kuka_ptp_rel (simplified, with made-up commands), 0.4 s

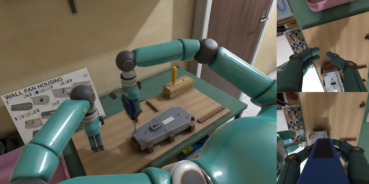R joints 147 17 -87 64 123 -91 76, 441 160 222, -2 0 -100, 100 0 -2, 36, tips 0 -23 145, 12 30 146, -12 30 146. L joints 147 102 -107 119 -69 90 26, 414 336 175, 0 0 -100, 95 -30 0, 16, tips 0 17 146, 12 -16 147, -12 -15 146. Torso joints 381. Base. Camera -51 397 736, 70 -38 -60, -53 -85 -7

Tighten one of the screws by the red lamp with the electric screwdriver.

R: PTP_REL {A1 -0.07, A2 0.17, A3 -0.01, A4 0.50, A5 -0.05, A6 0.21, A7 0.26}
R: GRIP(21.2)
L: GRIP(16.6)
